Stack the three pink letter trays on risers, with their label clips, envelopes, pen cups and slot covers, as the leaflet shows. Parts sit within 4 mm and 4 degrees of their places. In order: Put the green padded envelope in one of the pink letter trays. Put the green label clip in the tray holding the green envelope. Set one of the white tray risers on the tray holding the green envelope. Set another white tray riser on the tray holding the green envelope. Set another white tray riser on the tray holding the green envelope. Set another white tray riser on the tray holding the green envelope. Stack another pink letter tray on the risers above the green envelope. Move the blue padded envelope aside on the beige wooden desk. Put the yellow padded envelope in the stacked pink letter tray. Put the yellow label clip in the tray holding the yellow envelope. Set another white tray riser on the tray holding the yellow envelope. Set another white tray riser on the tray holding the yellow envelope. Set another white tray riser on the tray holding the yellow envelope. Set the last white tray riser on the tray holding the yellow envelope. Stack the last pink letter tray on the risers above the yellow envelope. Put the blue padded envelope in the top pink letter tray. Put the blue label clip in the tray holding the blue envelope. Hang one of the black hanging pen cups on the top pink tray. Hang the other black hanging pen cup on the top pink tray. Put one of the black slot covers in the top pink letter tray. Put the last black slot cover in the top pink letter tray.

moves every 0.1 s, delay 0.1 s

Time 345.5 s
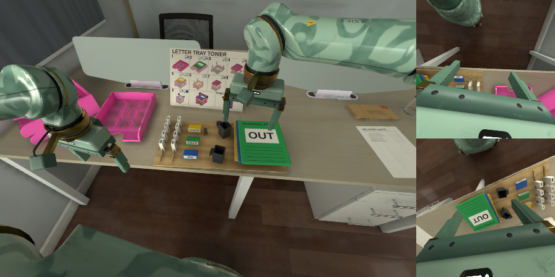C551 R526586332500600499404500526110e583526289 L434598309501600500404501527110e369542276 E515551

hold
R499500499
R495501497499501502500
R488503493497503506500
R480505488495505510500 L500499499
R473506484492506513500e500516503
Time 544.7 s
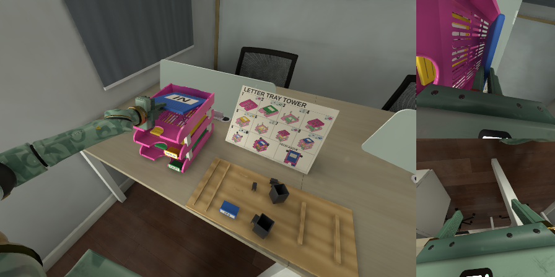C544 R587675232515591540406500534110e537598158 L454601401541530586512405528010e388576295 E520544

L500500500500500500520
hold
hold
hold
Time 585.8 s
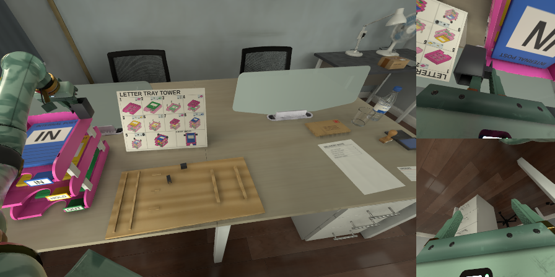C544 R587675233514590540406500534110e536598159 L369599392492590543401500483017e390572302 E520544

L501530501
L501536502
L497504503500500500500
hold
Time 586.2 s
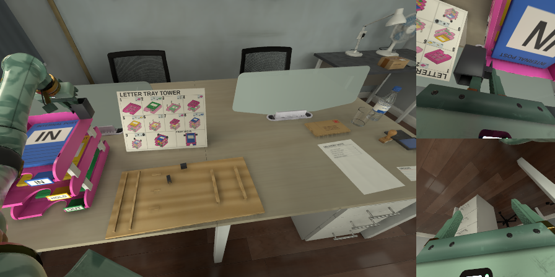C544 R587675233514590540406500534110e536598160 L369599393492589544402500483017e389572303 E520544

hold
hold
hold
L500510501
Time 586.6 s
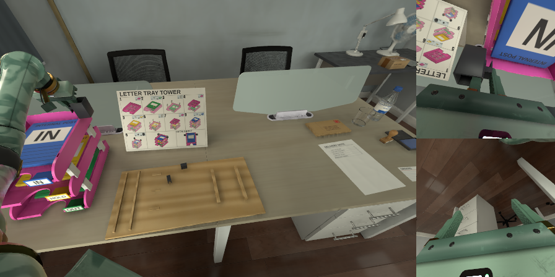C544 R587675232514590540406500534110e536598158 L369599392492589544402500483017e390572301 E520544

L500516501
L502520500499500501500
L503522500498501502500
L502523500497501501500
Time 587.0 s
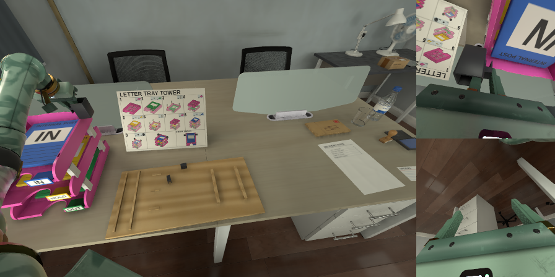C544 R587675233514590540406500534110e536598159 L369599393491589545402499482017e389573302 E520544

hold
hold
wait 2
L502524501
L502525500
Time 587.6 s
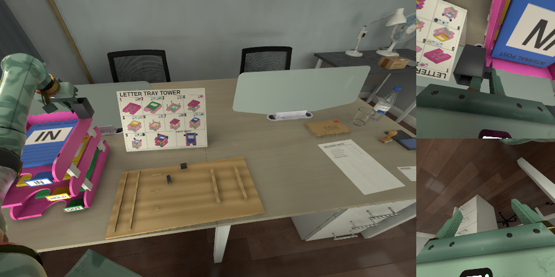C544 R587675233514590540406500534110e536598159 L369599392491589545402499482017e389573301 E520544

L502529500
L502534501
L498503503500500500500
hold
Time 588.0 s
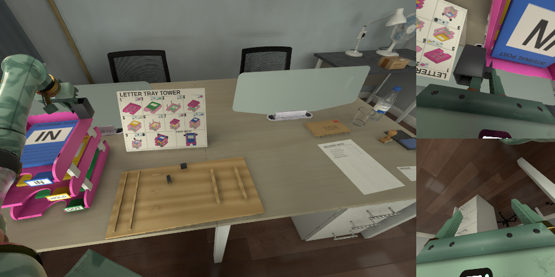C544 R587675233514590540406500534110e536598159 L369599392491589546402499482017e389573301 E520544

hold
hold
hold
L500510501
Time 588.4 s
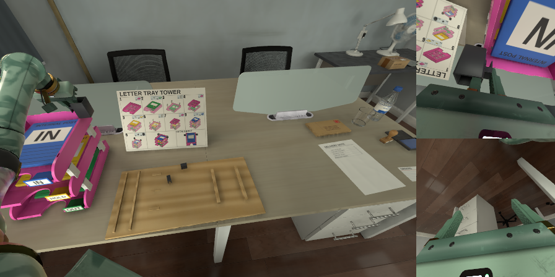C544 R587675232515590540406500534110e536598158 L369599392491589546402499482017e389573300 E520544

L500516500
L501520500498501501500
L502523500496502501500
L502524500
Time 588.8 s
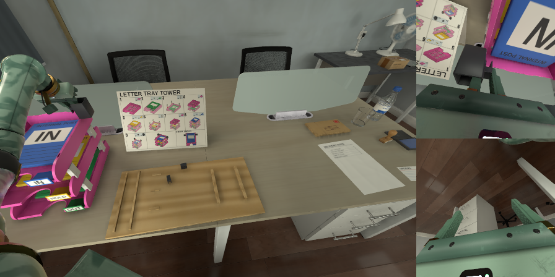C544 R587675233514590540406500534110e536598159 L369599393491588546402499482017e389573301 E520544

hold
hold
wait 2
L502524499
L503525499
